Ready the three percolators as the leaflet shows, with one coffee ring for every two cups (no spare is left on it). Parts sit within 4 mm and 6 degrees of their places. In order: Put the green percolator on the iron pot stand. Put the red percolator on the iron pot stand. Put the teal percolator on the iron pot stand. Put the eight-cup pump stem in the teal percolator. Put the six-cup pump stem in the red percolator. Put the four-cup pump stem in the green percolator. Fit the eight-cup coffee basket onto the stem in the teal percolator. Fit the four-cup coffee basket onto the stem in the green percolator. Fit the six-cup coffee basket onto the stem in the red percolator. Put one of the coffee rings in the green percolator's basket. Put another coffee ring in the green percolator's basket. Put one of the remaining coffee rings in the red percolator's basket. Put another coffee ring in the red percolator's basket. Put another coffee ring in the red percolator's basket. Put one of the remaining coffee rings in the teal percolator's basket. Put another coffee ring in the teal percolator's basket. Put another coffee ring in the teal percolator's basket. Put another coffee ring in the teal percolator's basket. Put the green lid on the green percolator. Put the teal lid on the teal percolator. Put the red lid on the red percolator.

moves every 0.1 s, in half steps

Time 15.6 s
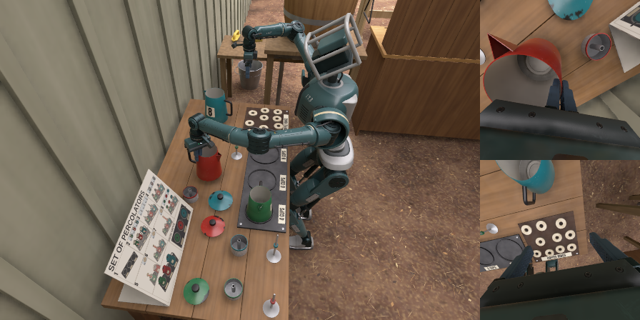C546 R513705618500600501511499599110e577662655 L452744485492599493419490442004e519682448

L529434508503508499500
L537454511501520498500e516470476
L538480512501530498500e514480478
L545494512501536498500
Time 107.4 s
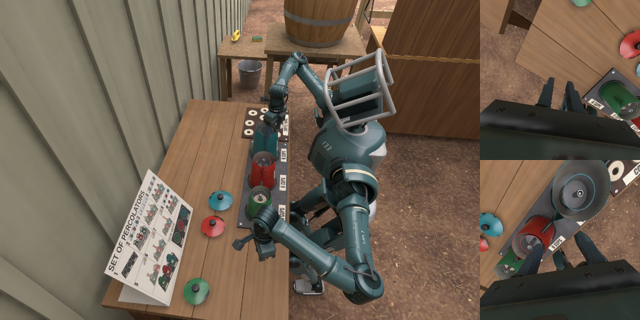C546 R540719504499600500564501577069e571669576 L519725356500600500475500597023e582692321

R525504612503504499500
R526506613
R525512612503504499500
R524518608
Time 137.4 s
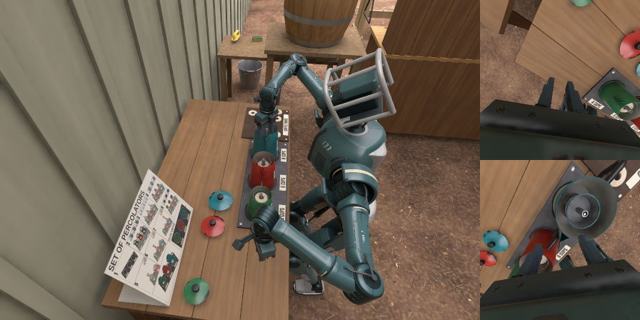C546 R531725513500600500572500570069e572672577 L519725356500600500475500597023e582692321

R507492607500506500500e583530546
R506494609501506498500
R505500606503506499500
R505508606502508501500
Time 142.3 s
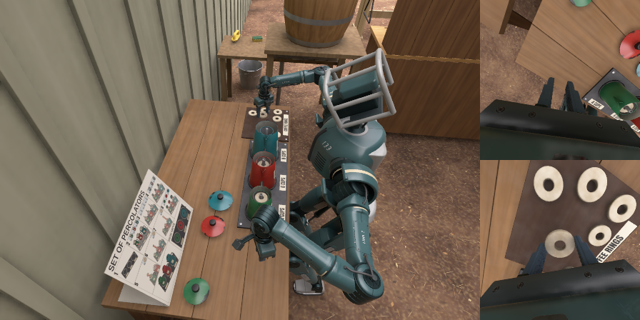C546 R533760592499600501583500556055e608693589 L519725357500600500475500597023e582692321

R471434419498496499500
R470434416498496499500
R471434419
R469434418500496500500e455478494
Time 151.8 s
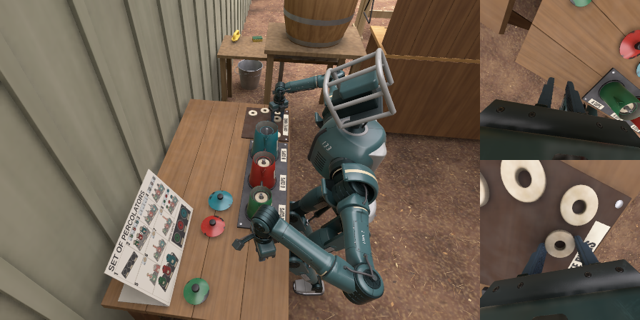C546 R557776602500600500588500547055e628698587 L519725356500600500475500597023e582692321

R501474498
R499456493
R492436477
R488424460
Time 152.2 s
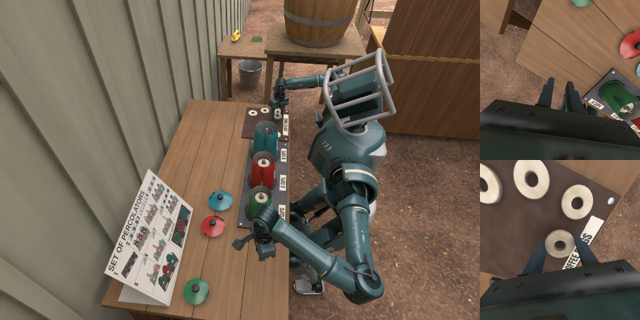C546 R556767600500600501588500547055e630698586 L519725357500600500475500597023e582692321

R483422443
R478426432
R476428427e481504505
R477430425
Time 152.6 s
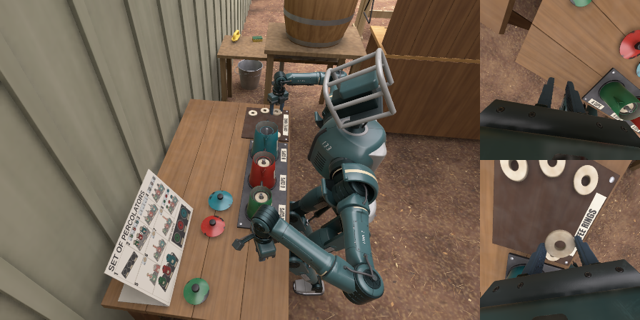C546 R553752588500600501588500547055e628698587 L519725356500600500475500597023e582692321

R476434423
R477436421
R476440418
R475444416
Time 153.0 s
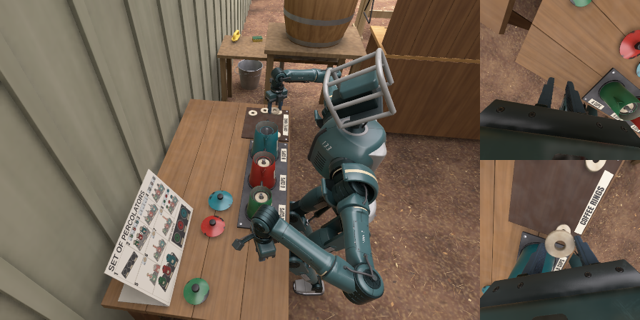C546 R547736569500600501588499547055e619695589 L519725356500600500475500597023e582692321

R472452412
R471456408
R472466406
R471472403
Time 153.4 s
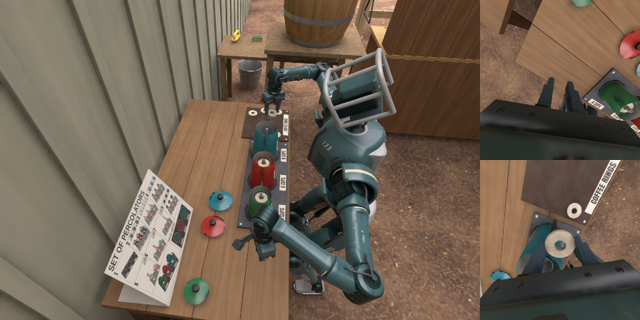C546 R542726549500600502588499547055e603688589 L519725356500600500475500597023e582692321

R470482405e416460484
R472488410e423460481
R480494429e439470481
R484498450
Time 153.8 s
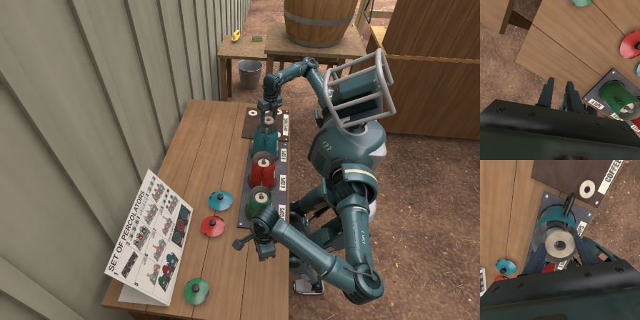C546 R536723531500600502588499547055e586680585 L519725356500600500475500597023e582692321

R491500475
hold
hold
hold
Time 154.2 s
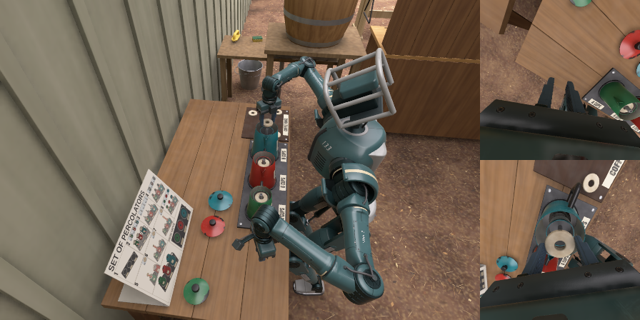C546 R535723527500600501588499547055e583679584 L519725357500600500475500597023e582692321

R500514500
R500530500
R500532500
R500528500497500501500
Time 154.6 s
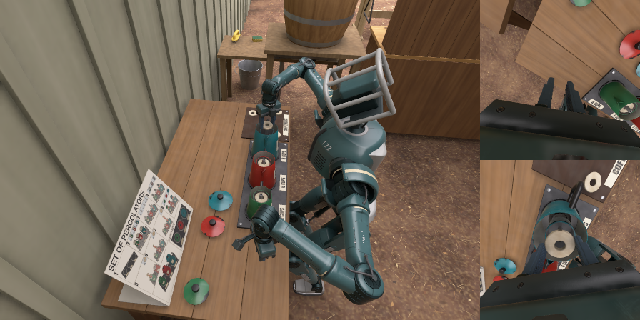C546 R535728527500600501588499547055e583680584 L519725357500600500475500597023e582692321

R501524498
R500524500
R500522500
R500520500
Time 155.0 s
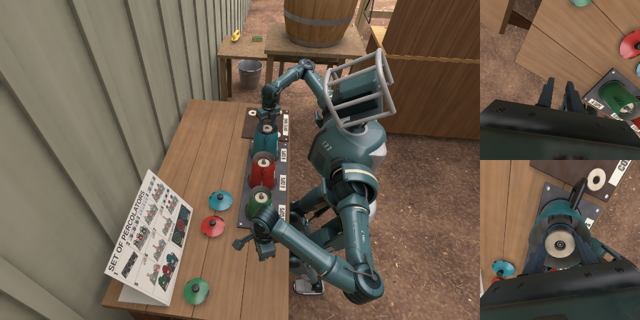C546 R535733527500600500588500547055e583682585 L519725356500600500475500597023e582692321

R500512500
hold
hold
hold
R500500500500500500510
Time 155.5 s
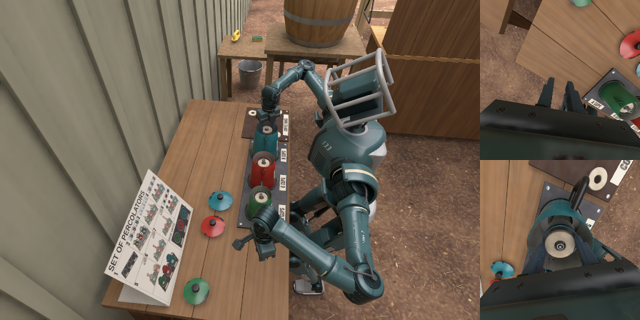C546 R535735527500600500588500547055e583683585 L519725356500600500475500597023e582692321

R500500500500500500505
hold
R500496500
R500480500
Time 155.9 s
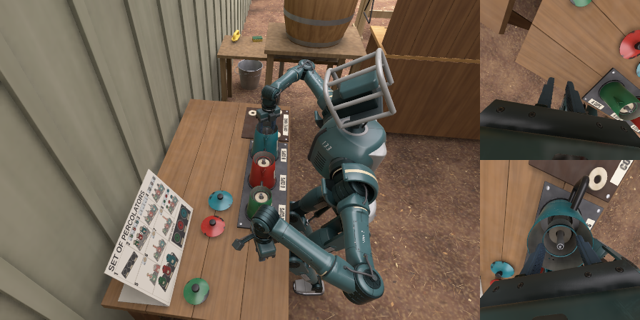C546 R535735527500600500588500547060e583683585 L519725356500600500475500597023e582692321

R500462504
R507456525
R513460551500502500509
R521478578500504500500
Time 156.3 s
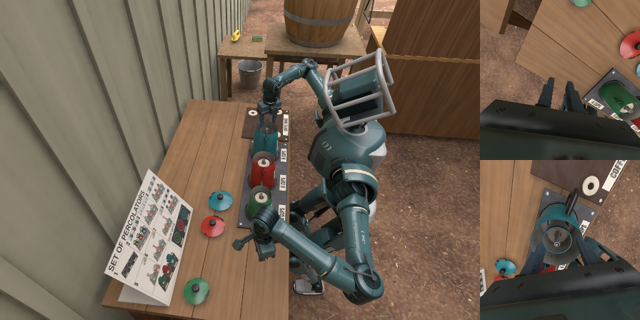C546 R536727531500600500588500547060e589682586 L519725356500600500475500597023e582692321

R525496595500504500500
R528512603501504498500
R528522605503504499500
R527530602502504501500
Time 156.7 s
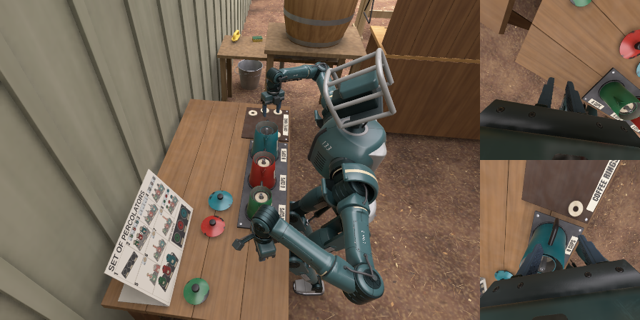C546 R542728554500600500590500544069e607689589 L519725356500600500475500597023e582692321

R528536599502504501500
R528542599503504499500
R526548598501504498500e553526492
R526554593500504500500e546524489
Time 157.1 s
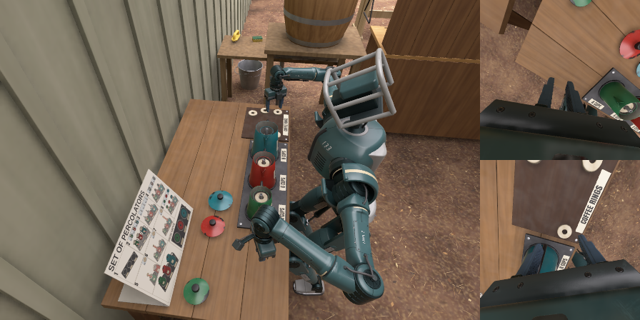C546 R548737575500600500591500541069e621695588 L519725356500600500475500597023e582692321

R525556591502504501500e539520490
R523558590502504501500
R524560588502504501500
R526560589502504501500
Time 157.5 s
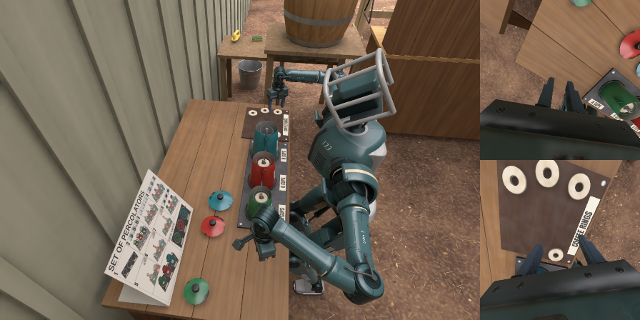C546 R553749594500600500592500538069e628698587 L519725356500600500475500597023e582692321

R526560589503504499500
R523560585503504499500
R520554582502504501500e493504501
R518544566
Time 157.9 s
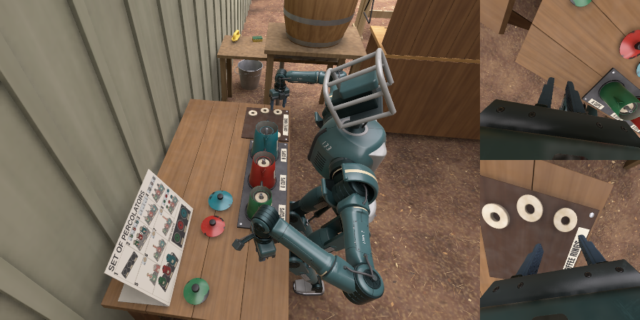C546 R558762613501600500593499536069e628698587 L519725356500600500475500597023e582692321

R510528543
R503514523
hold
hold
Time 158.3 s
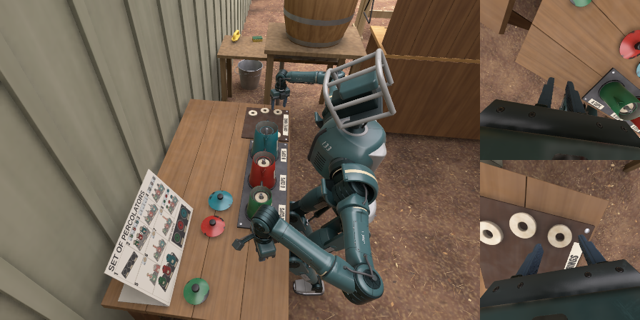C546 R560766619500600500593500536069e627698587 L519725356500600500475500597023e582692321

hold
hold
R500512500500502500500
R500526500
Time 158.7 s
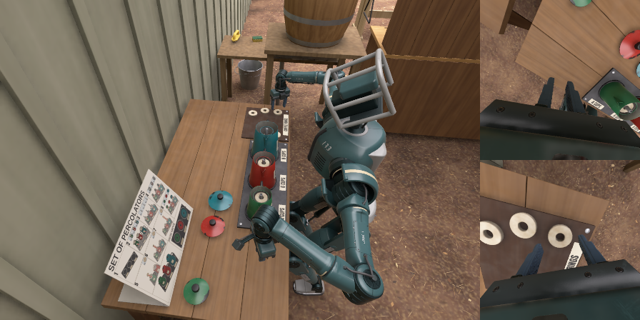C546 R560767619500600501594500535069e627698587 L519725356500600500475500597023e582692321

R500534500
R499536497
R499530497
R500524500
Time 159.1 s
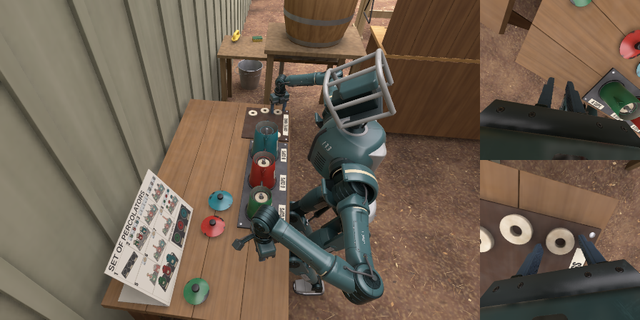C546 R560774619500600501594500535069e625697587 L519725356500600500475500597023e582692321

hold
R502504501
R500500500
R500500500500500500481
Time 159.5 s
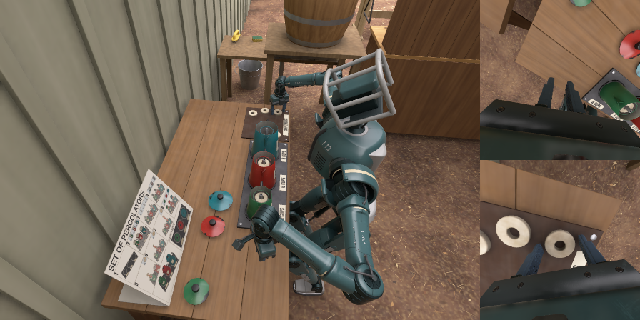C546 R560776619500600501594500535069e624697588 L519725356500600500475500597023e582692321

hold
hold
hold
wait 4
R500498500
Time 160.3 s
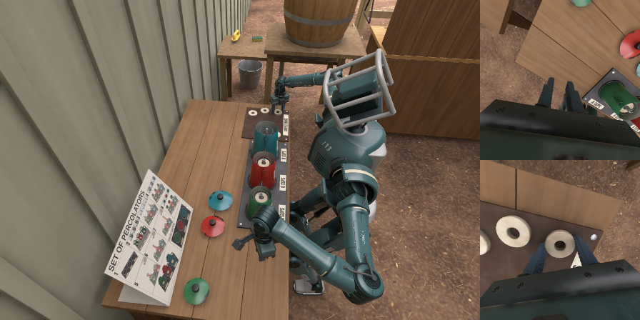C546 R560776619500600501594500535054e624697588 L519725356500600500475500597023e582692321

R500496500
R499486497
R498472495
R495458481
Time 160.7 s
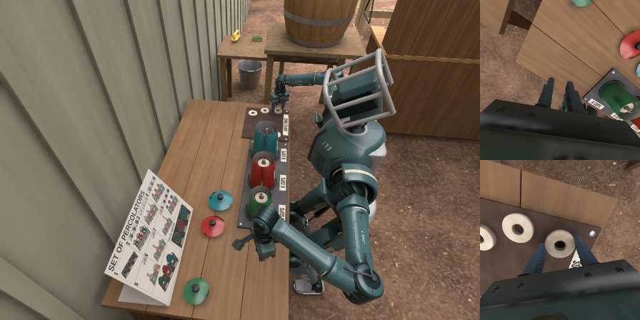C546 R559771618500600501594500535054e625697587 L519725356500600500475500597023e582692321

R490448461
R485440444e518508494
R480436429e515510495
R477434421
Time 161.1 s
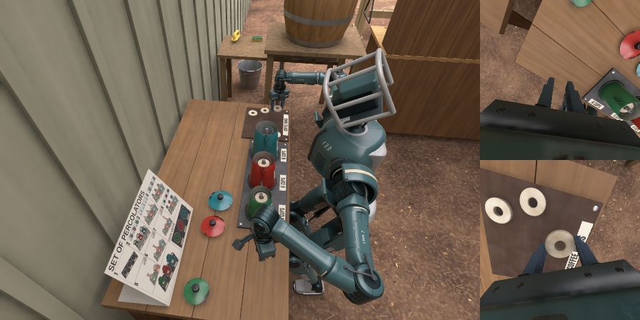C546 R556760607500600501594500535054e629698586 L519725357500600500475500597023e582692321

R478432417
R476430416
R476432416
R475432414
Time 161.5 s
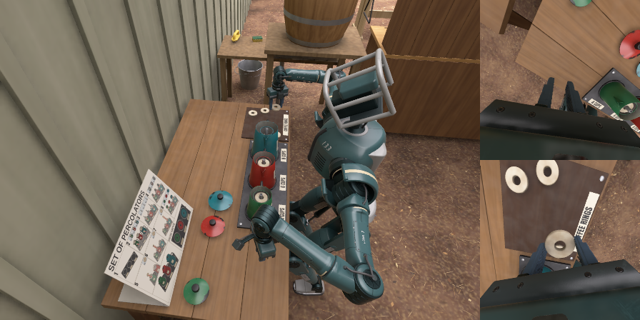C546 R551743587500600502594500535054e627697587 L519725356500600500475500597023e582692321

R475436414
R474440411
R474446407
R473454404
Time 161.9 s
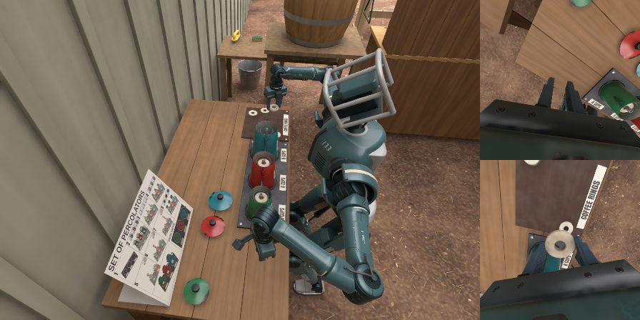C546 R546730567500600502594499535054e617694589 L519725356500600500475500597023e582692321

R474462402
R473470400
R472476397497500501500e422462494
R470484394e418452488
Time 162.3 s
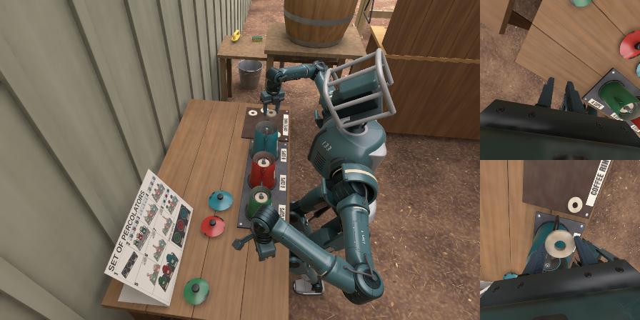C546 R540724545500600501594500535054e601687589 L519724357500600500475500597023e582692321

R472490395e414456482
R476498412e426468480
R480500433
R489500459
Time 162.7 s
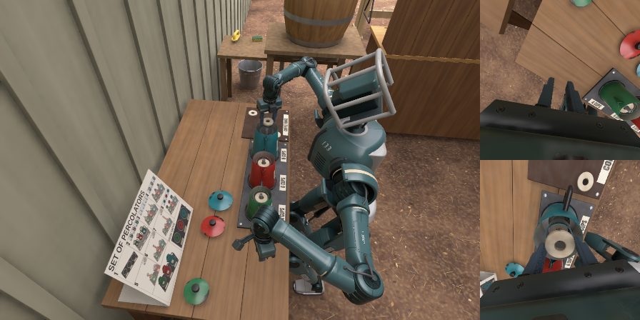C546 R535723528500600501594500535054e585679585 L519725356500600500475500597023e582692321

R496500483
hold
hold
R498514499
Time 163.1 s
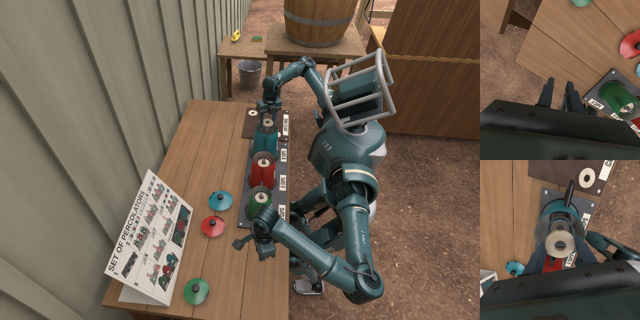C546 R535724527500600501594500535054e583679584 L519725356500600500475500597023e582692321

R499530497
R501532498
R500528500
R500524500
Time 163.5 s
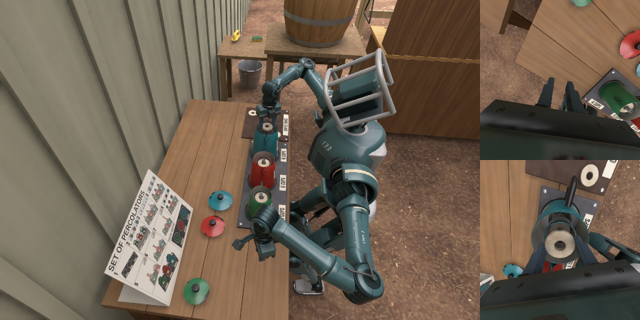C546 R535730527500600501594500535054e583681584 L519725356500600500475500597023e582692321

R500524500
R500522500
R500520500
R500512500
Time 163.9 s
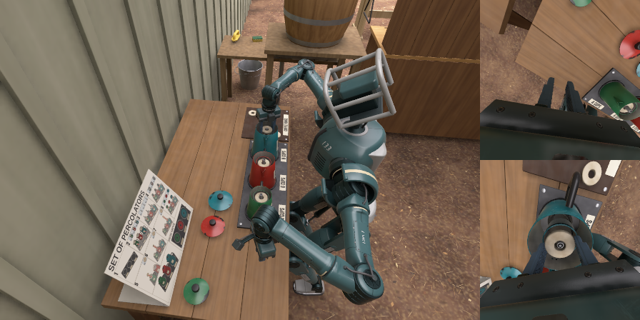C546 R535735527500600501594500535054e583682585 L519725356500600500475500597023e582692321

R500504500
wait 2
R499500502
R498500504
hold
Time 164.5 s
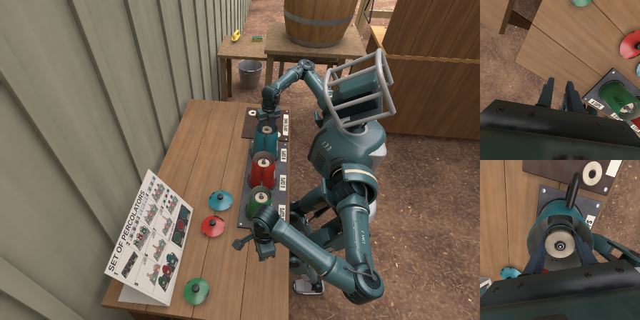C546 R535735527500600501594500535054e583683585 L519725356500600500475500597023e582692321

R499500502500500500510
R500500500500500500506
hold
hold
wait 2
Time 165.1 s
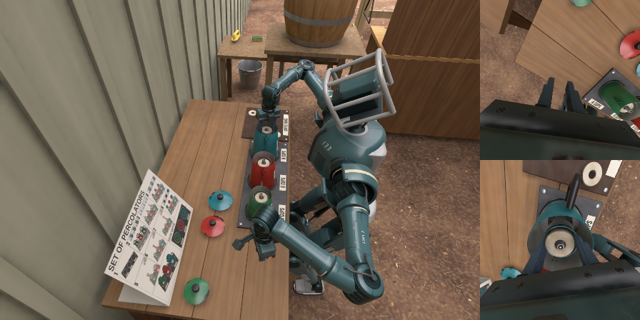C546 R535735527500600501594500535056e583683585 L519725356500600500475500597023e582692321

hold
hold
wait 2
R500496500
R500480500
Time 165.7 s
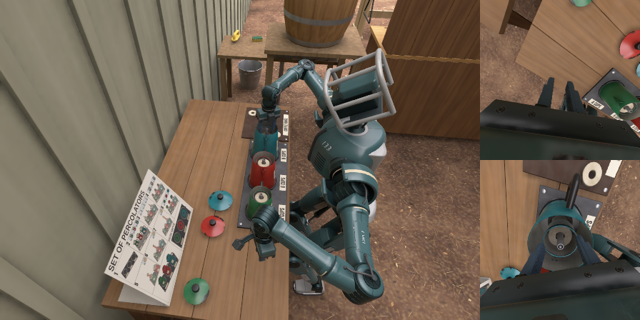C546 R535735527500600501594500535060e583683585 L519725356500600500475500597023e582692321

R500464504
R497456523
R492460544500500500509
R487478573
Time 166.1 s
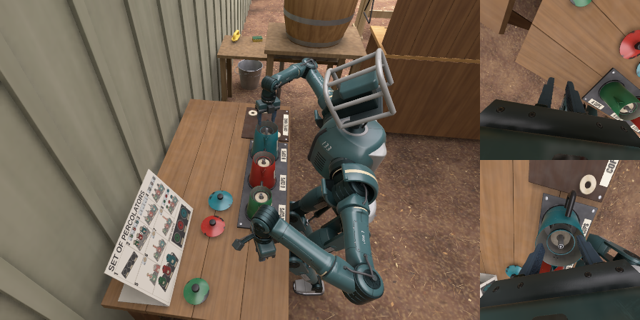C546 R534726534499600500594501535068e586682586 L519725356500600500475500597023e582692321

R485498593
R484512602
R484520602
R484530602
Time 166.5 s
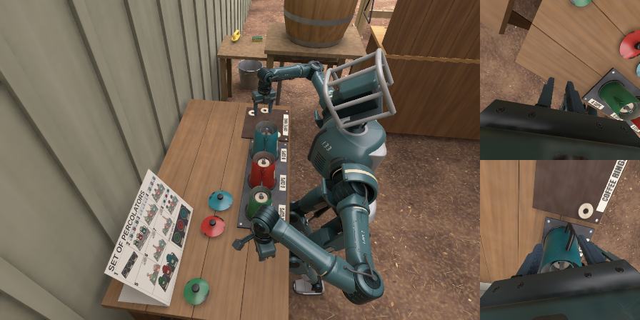C546 R530728553500600500594500535069e596686588 L519725356500600500475500597023e582692321

R485538598
R486544596
R484548591
R484554589e507504499
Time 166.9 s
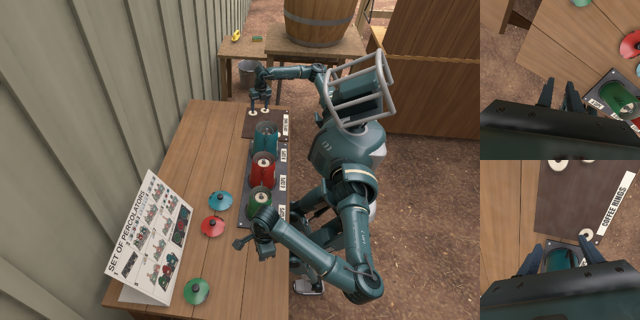C546 R527738576500600500594500535069e601690589 L519725356500600500475500597023e582692321

R486558590
R485558587502500501500
R486562585
R484560584
